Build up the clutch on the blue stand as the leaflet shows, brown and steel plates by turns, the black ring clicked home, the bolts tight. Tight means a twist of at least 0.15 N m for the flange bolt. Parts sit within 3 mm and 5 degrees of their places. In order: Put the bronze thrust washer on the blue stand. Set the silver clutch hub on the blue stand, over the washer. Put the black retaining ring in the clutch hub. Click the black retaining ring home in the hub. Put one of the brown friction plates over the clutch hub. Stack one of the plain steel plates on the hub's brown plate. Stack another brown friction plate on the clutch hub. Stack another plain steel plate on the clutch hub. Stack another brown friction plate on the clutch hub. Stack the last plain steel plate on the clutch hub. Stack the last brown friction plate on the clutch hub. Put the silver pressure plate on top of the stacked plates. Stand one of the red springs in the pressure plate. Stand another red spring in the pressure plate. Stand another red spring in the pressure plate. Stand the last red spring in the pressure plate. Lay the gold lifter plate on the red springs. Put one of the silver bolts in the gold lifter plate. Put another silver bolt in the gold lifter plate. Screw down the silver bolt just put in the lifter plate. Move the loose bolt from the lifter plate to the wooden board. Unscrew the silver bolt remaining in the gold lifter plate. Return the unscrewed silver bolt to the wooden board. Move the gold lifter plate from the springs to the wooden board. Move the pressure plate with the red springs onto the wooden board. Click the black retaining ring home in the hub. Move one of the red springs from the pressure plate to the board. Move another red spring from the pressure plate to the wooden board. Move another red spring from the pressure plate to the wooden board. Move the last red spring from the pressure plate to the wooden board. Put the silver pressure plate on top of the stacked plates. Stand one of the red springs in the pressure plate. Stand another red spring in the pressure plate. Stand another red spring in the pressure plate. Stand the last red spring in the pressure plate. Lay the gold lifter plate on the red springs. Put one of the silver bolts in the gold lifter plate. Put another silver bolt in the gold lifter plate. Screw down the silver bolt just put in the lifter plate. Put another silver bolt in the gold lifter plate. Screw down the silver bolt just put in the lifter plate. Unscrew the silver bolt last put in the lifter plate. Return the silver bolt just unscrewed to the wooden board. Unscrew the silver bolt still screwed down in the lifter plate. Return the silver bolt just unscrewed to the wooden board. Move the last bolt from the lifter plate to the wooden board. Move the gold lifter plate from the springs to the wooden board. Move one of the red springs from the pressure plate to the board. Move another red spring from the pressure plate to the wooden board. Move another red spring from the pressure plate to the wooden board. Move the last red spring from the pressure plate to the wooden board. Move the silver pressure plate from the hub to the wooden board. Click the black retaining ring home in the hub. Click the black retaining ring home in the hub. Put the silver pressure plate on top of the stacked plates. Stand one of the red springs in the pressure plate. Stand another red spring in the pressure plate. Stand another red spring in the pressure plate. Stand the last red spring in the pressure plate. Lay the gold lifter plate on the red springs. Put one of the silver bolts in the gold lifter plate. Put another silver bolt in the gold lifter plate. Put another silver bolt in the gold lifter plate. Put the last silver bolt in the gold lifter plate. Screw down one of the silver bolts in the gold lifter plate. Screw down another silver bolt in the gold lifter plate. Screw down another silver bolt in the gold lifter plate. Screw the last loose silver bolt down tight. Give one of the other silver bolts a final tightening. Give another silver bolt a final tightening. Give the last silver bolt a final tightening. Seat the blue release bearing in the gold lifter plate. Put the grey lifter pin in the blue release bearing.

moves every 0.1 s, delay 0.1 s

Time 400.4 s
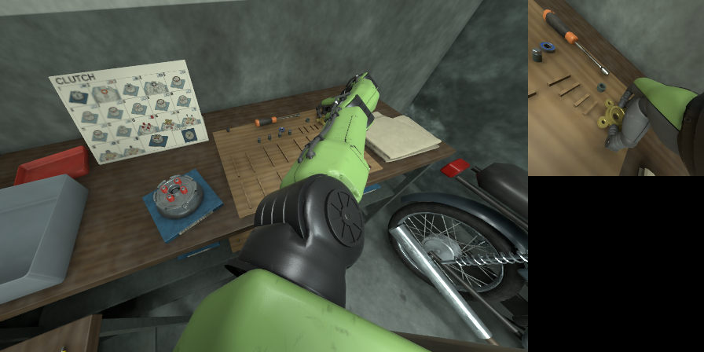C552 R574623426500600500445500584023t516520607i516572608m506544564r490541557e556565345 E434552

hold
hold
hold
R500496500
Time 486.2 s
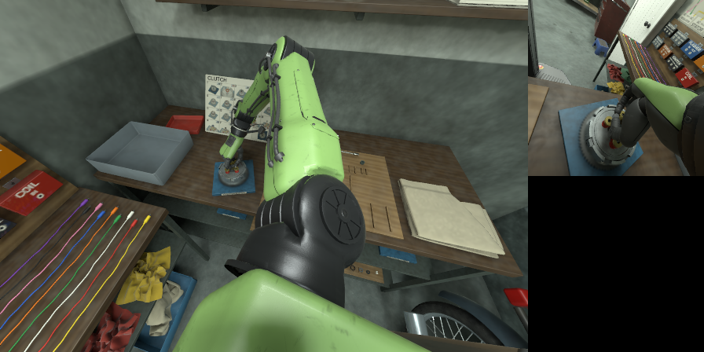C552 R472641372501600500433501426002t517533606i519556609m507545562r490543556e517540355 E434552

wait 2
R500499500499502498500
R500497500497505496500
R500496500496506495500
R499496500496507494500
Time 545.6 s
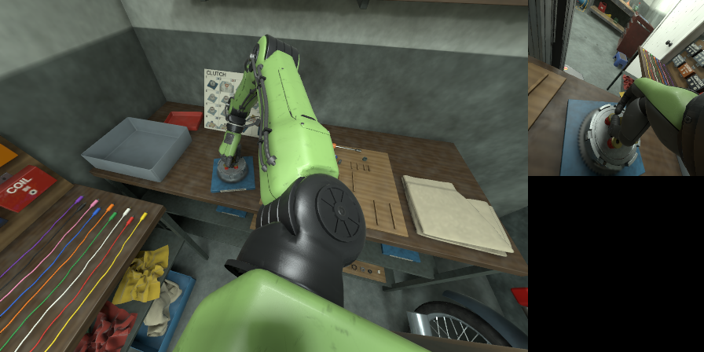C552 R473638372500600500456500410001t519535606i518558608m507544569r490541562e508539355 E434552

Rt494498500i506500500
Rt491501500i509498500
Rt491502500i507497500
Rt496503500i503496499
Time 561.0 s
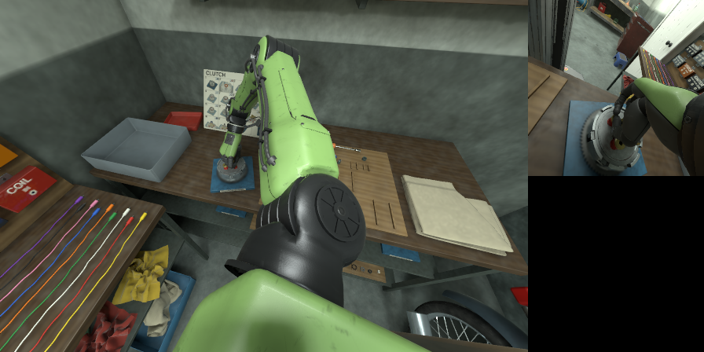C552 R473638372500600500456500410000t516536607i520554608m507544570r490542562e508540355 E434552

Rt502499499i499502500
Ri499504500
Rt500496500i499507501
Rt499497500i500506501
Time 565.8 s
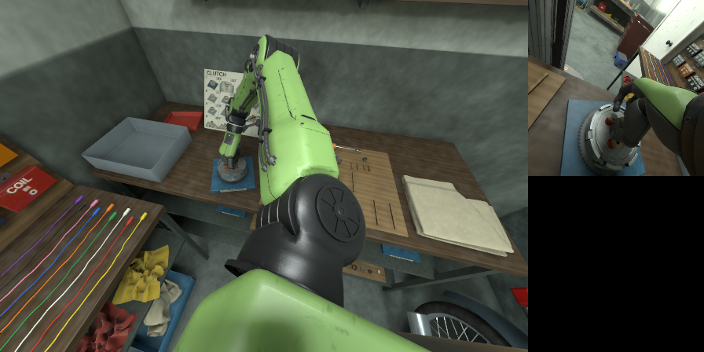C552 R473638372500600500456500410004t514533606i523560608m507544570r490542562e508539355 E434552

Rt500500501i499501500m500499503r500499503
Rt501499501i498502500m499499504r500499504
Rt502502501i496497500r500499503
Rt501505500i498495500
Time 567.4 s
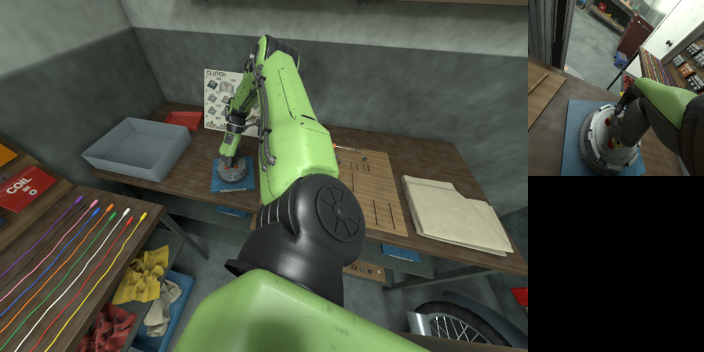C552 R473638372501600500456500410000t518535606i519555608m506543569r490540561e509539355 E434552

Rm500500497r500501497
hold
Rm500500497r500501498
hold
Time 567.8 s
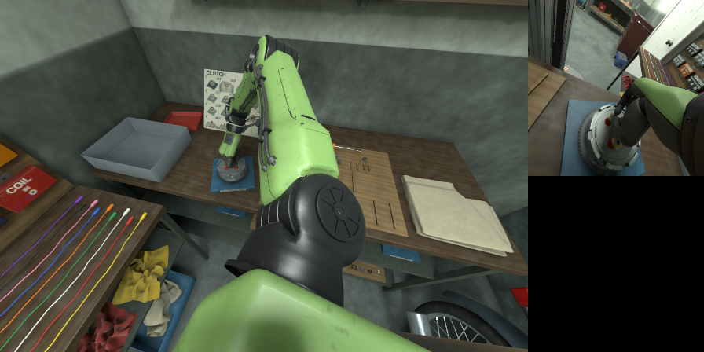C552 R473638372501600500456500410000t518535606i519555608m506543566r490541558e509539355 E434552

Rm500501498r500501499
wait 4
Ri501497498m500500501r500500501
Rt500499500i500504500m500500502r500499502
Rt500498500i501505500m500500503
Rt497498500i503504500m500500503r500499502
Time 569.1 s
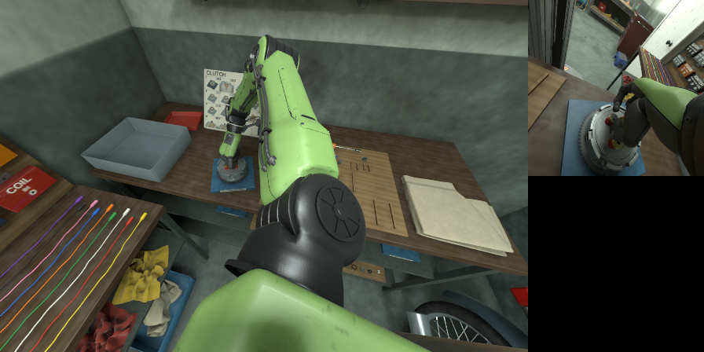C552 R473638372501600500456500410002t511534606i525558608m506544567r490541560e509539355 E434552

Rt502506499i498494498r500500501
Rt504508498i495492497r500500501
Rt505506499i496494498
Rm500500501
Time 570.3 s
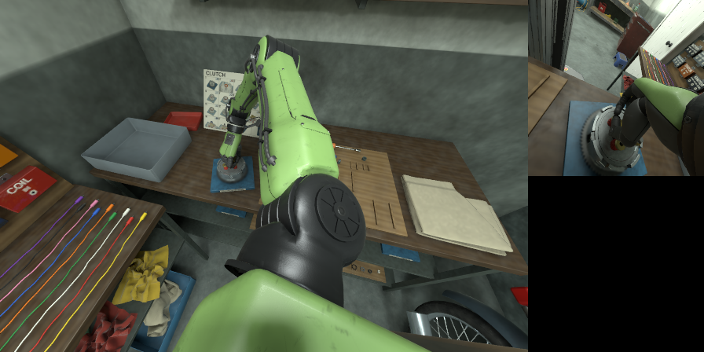C552 R473638372500600500456500410000t517535607i519554607m506544570r490541563e508540355 E434552

Rt502498499i499505501
Rt500495500i499507501
Rt498496500i500505501
Rt493499500i504502500
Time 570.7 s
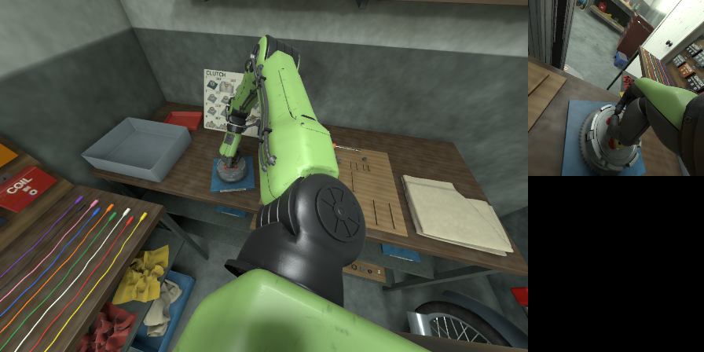C552 R473638372500600500456500410001t521534606i519557608m506544570r490541563e508539355 E434552

Rt490501500i508498500
R501500500t490502500i508497500
Rt494503500i504496500
Rt499505500i499494499
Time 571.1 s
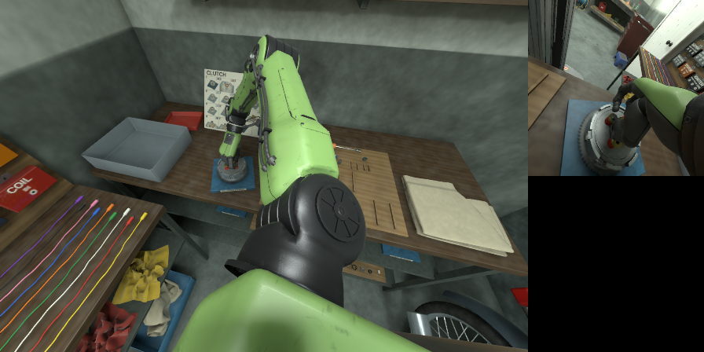C552 R473638372500600500456500410002t511534606i526558608m506544570r490541563e508539355 E434552

R498500500t503507499i496492498
Rt504507498i496492497
Rt504504499i497495498
Rt504504498i496496497
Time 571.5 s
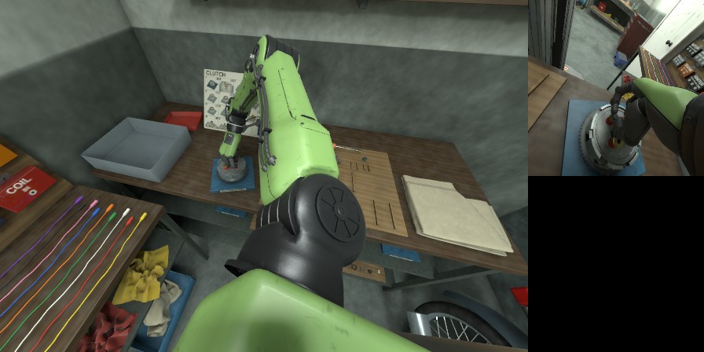C552 R473638372500600500456500410000t511537606i526553608m506544570r490541563e508539355 E434552

Rt505504498
Rt505504497i496496497
Rt505504497i497496497
Rt505505497i497496497
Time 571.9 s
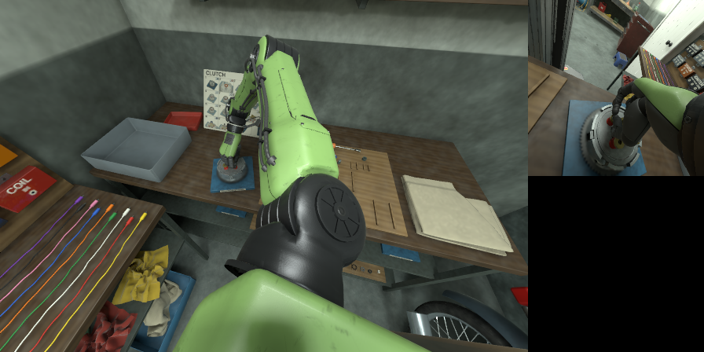C552 R473638372500600500456500410000t514536607i523553608m506544570r490541563e508540355 E434552

hold
Rt504506497
hold
Rt502499499i499504501
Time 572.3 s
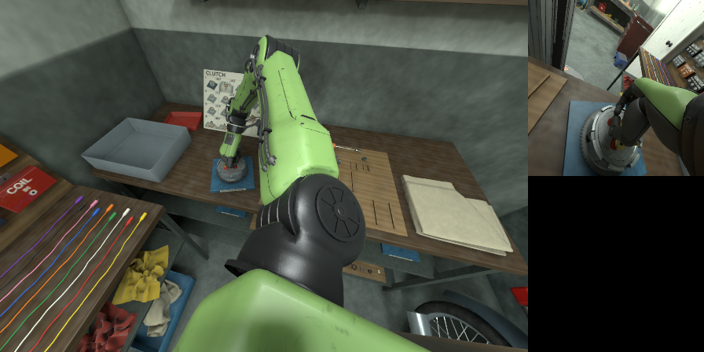C552 R473638372500600500456500410000t518535607i520554607m506544570r490541563e508540355 E434552

Rt500494500i499507501
Rt498493501
Rt494497501i502504501
Rt491500500i507500500
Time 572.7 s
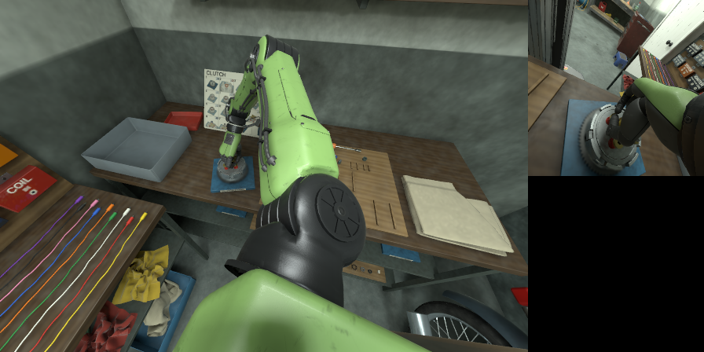C552 R473638372500600500456500410003t520534605i519559608m506544570r490541563e508539355 E434552

Rt490502500i509497500
R501500500i506496500
Rt498504500i501494499
Rt502506499i497493498
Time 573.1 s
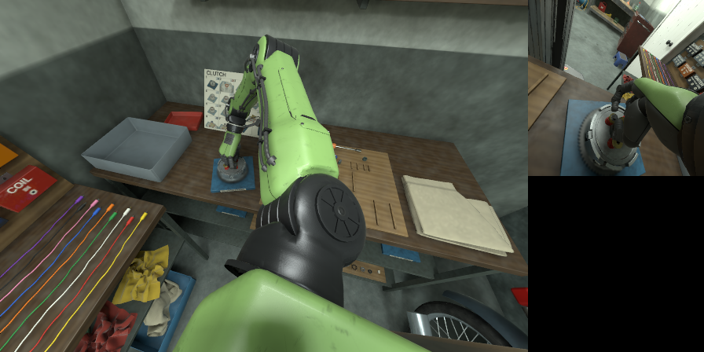C552 R473638372500600500456500410001t511534606i527557608m506544570r490541563e508539355 E434552

Rt504508499i495492498
R499500499t504505499
hold
Rt504504498i497496497
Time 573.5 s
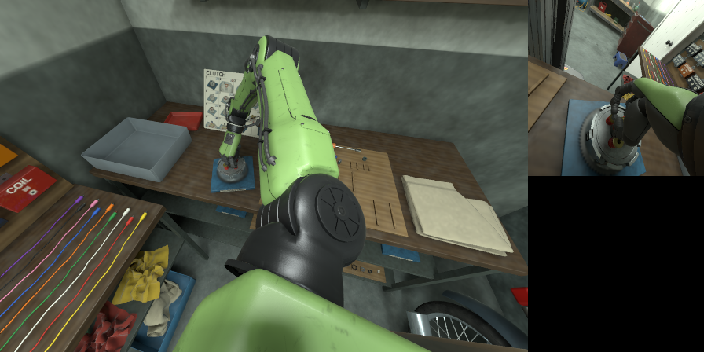C552 R473638372500600500456500410000t512537607i525553609m506544570r490541563e508539355 E434552

hold
Rt504504497i497496497
hold
Rt504505497
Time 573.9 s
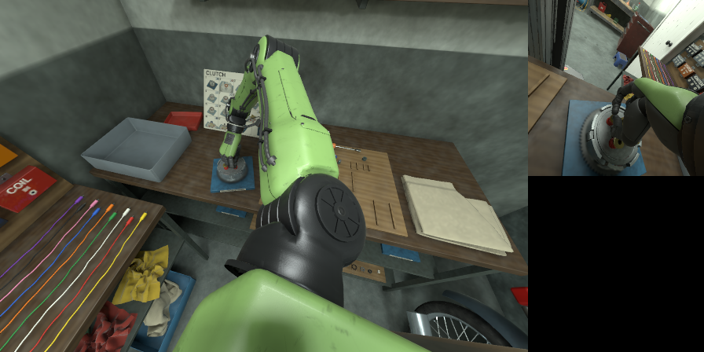C552 R473638372500600500456500410000t514537607i523553608m506544570r490541563e508540355 E434552

Ri498496497
hold
Rt500499499i499502500
Rt499498499i501505500
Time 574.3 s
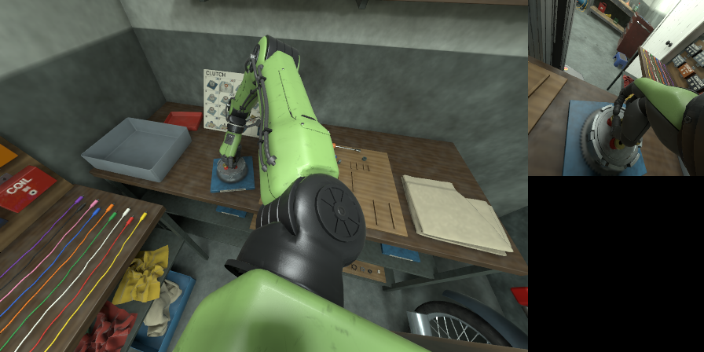C552 R473638372500600500456500410000t516536607i521553608m506544570r490541563e508540355 E434552

Rt498497499i501506500
Rt497498500i502503500
Rt495499500i504500500
Rt494501500i505498500
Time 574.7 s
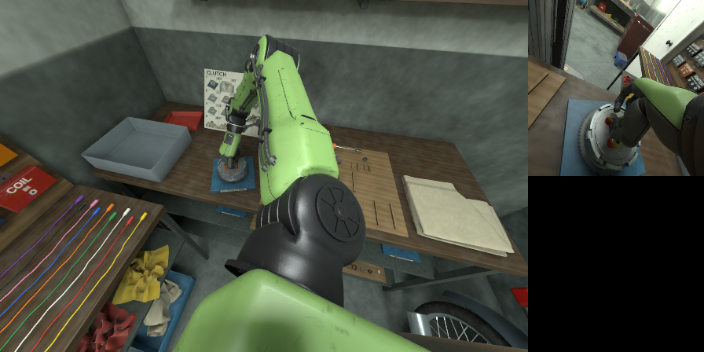C552 R473638372501600500456500410003t514534606i522559608m506544570r490541563e509539355 E434552

Rt494501500i504497500
Rt498503500i501496500
Rt502505500i498494499
Rt504508499i496492498
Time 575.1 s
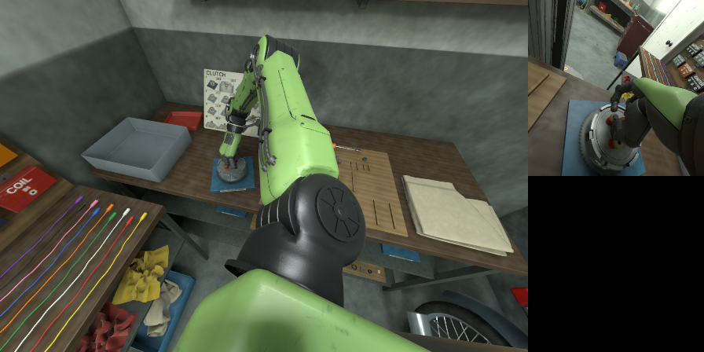C552 R473638372500600500456500410001t510535606i527556608m506544570r490541563e508539355 E434552

Rt505506499i496494498
R499500500
hold
hold
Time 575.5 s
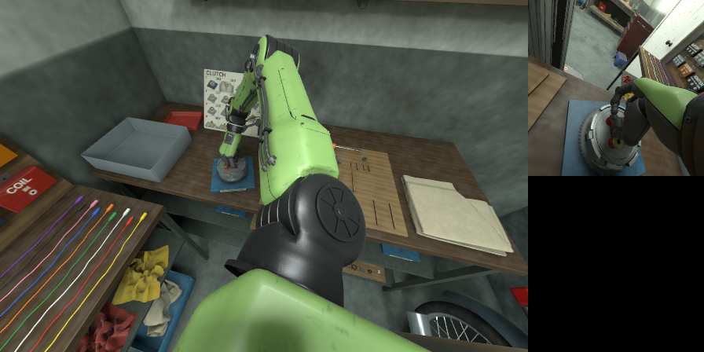C552 R473638372500600500456500410000t513537607i525552608m506544570r490541563e508539355 E434552

hold
Ri497496497
Rt503504497
hold
hold
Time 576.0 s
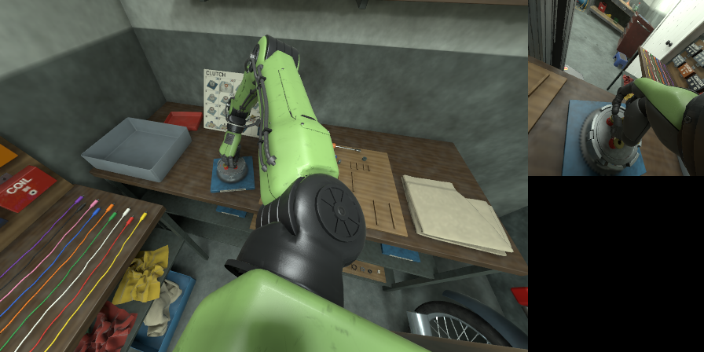C552 R473638372500600500456500410000t513537607i523553608m506544570r490541563e508540355 E434552

Rt502506497
Rt500503498i500498498
Rt497499499i502503500
Rt496498499i503505500
Rt498497500i501505501
Rt502497500i498504500
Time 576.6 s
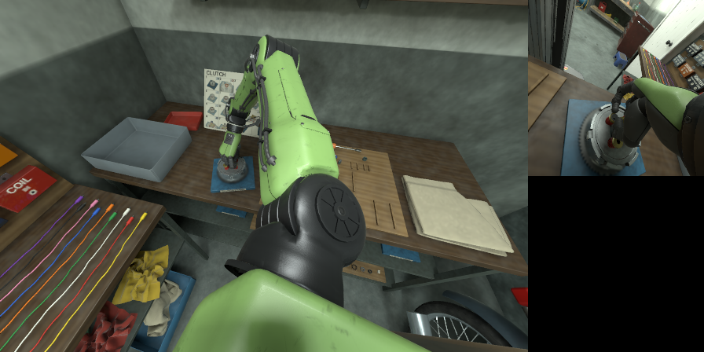C552 R473638372500600500456500410000t512535606i526556608m506544570r490541563e509539355 E434552

Rt504497500i495502500
Rt506498500i495502500
Rt499500500i501500500
Rt500500501i499502500m500499503r500499502
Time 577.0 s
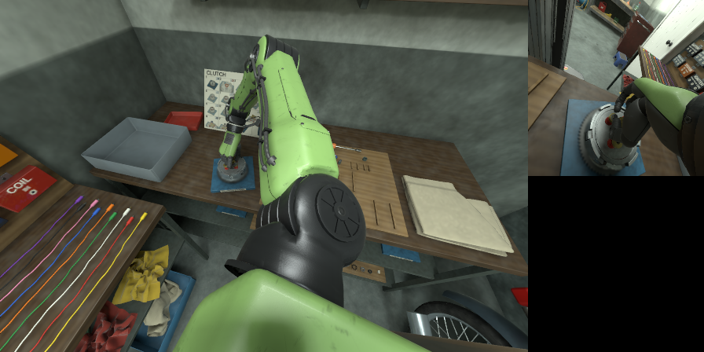C552 R473638372500600500456500410004t516532606i521560608m506544570r490541563e509539355 E434552

Rt501499501i498502500m500499504r500499503
Ri495502499r500499503
Rt502497500i497503500m500500502
hold
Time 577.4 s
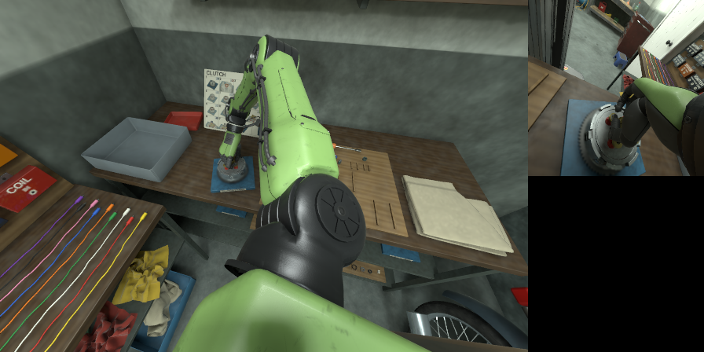C552 R473638372500600500456500410006t517532607i518562608m506543574r490540566e508539355 E434552

hold
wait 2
R500496500498500500500
R499491501497500501500t500498500i499502500
R498486502496502500500
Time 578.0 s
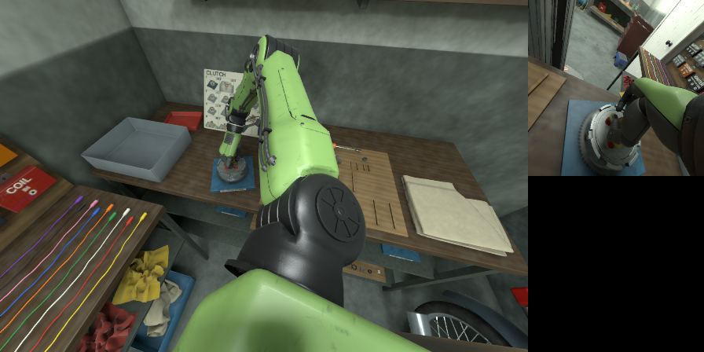C552 R473638372501600499456500410009t517530606i518564608m506543574r490540566e509539355 E434552

R496482503496504498500
R491474507497507497500
R486466511498510497500
R483460513498511496500
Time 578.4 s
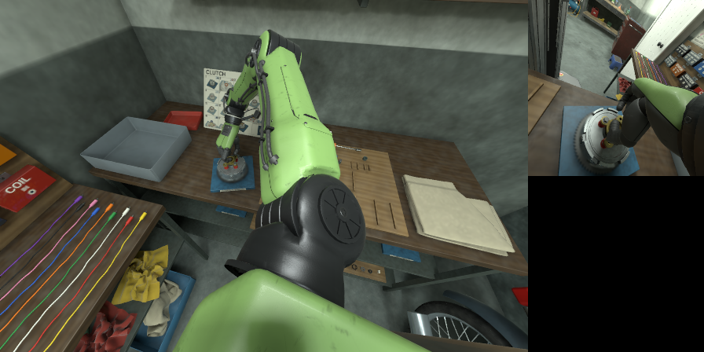C552 R471629374502600494450496413011t517528606i517566608m506543574r490540566e509537354 E434552

R484458512498512496500
R486461510498511496500
R489466508499509497500
R492474506499507497500
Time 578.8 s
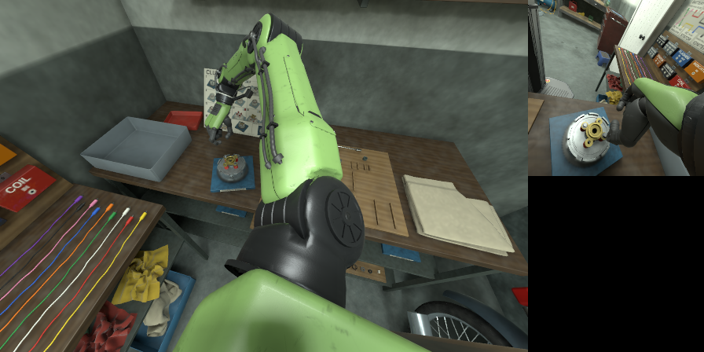C552 R464612379506599490436497423011t517528606i517566608m506543574r490540566e508531353 E434552

R494481504500505498500
R496488502500503499500
R498493501
R500497500500501500500
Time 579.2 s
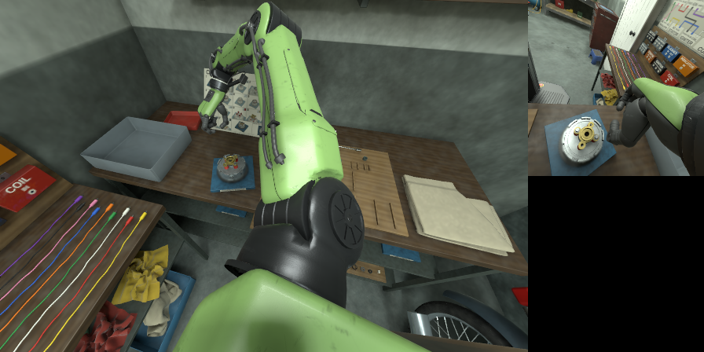C552 R461603381509599489430498428011t517528606i517566608m506543574r490540566e507528352 E434552

R500499500
hold
hold
R500502499
R500507499e499506500
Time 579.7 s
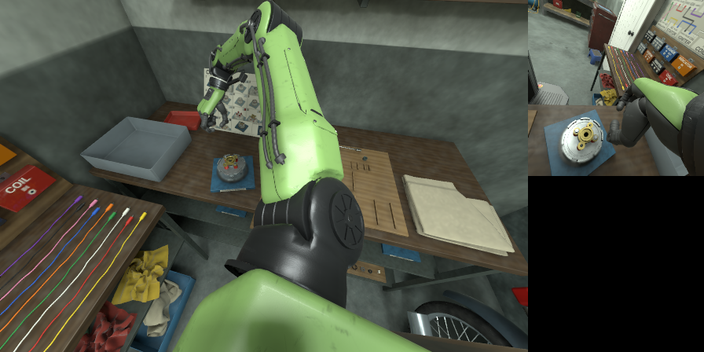C552 R461602381509599489430498429011t517528606i517566608m506543574r490540566e507527352 E434552

R500514500e499514500
R500520500e499520500
R500525501e499522500
R500527500e499523500
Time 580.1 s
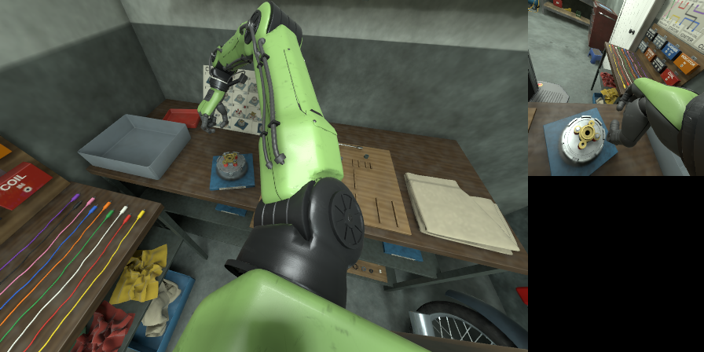C552 R461603381509599489430498429011t517528606i517566608m506543574r490540566e507528352 E434552

R500525500e499523500
R499522500e499522500
R499522500e499522500
R499522500e499522500
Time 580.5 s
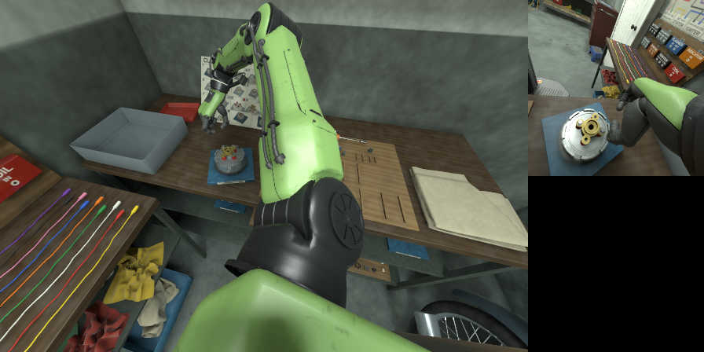C552 R461604381509599489429499429011t517528606i517566608m506543574r490540566e507528352 E434552

R500522500e500522500
R500521500e500522500
R500520500e499521500
R499515500e499520499
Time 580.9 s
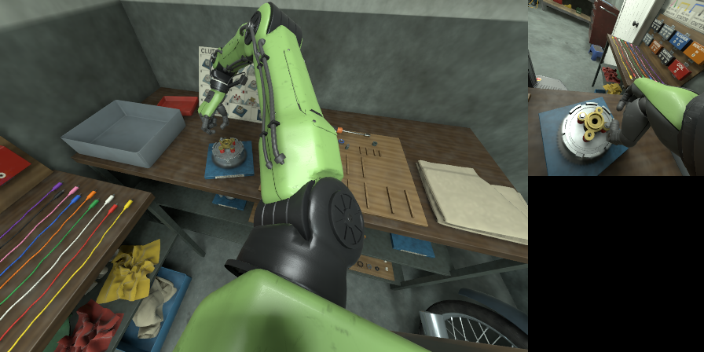C552 R461604381509599489430498429011t517528606i517566608m506543574r490540566e507528352 E434552

R499508500e499512499
hold
hold
hold
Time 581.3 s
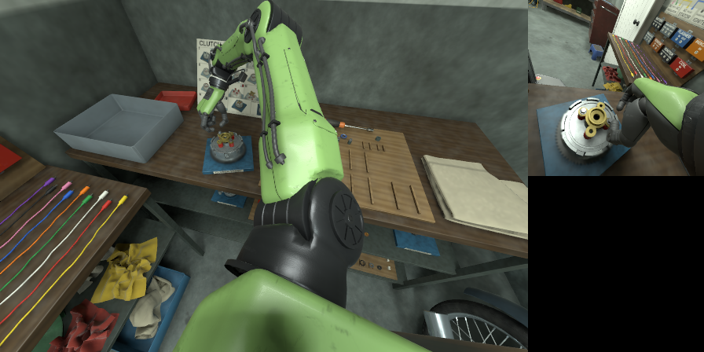C552 R461602381509599489430498429011t517528606i517566608m506543574r490540566e507527352 E434552

hold
hold
hold
hold
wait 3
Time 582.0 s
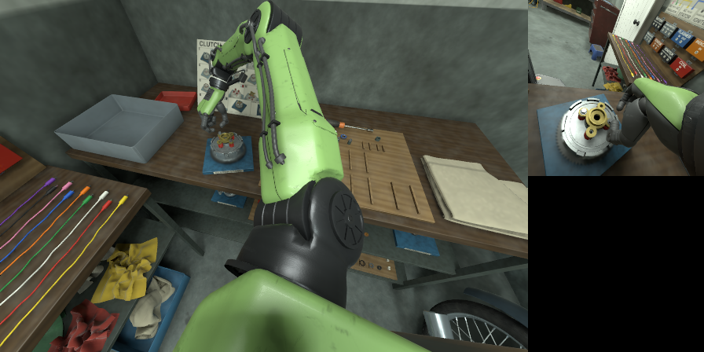C552 R461602381509599489430498429011t517528606i517566608m506543574r490540566e507527352 E434552

R501505500
R501510500501501499500
R500511500
R499508500501501500500
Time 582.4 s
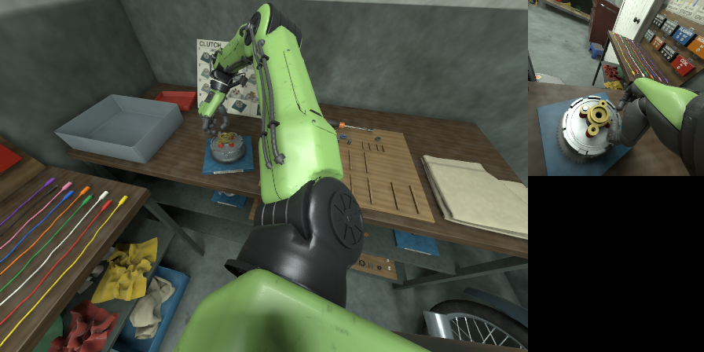C552 R461605381509599489429499430011t517528606i517566608m506543574r490540566e507528352 E434552

R500506500
R500505500501501500500
hold
hold
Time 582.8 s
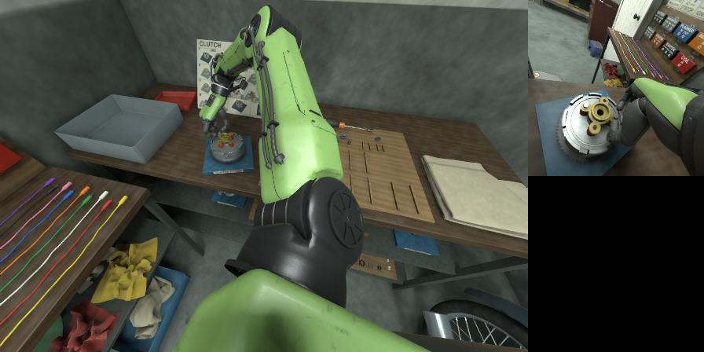C552 R461607382509599491428500431011t517528606i517566608m506543574r490540566e507529352 E434552

Rt500504500i500495500
Rt500505500i501494500
hold
Ri501494499
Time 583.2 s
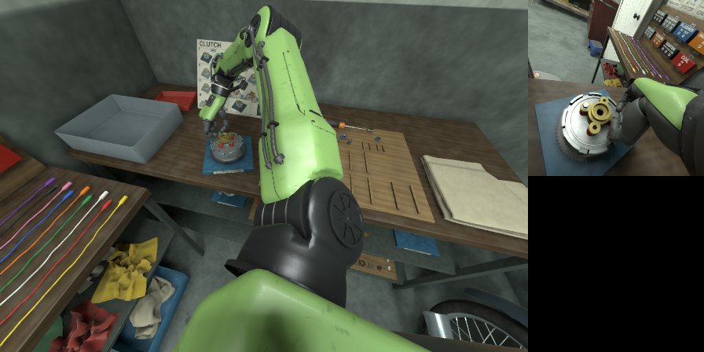C552 R461607382509599491428500431006t517532607i518561608m506543574r490540566e507529352 E434552

Ri500494500
Rt500496500i500495500
R500500499t500496500i500495500
Rt500501499i500498498
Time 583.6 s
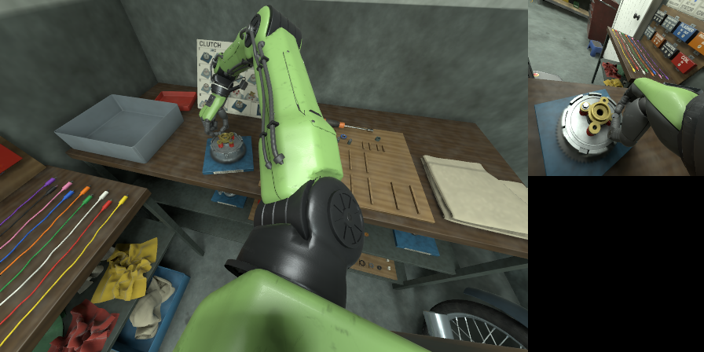C552 R461607382509599491428500431004t517531607i518556609m506543574r490540566e507529352 E434552

Rt501506498i501497497m500500498r500500498
Rm500500497r500500497
Ri501496498m500500497
Rm500500497r500500497
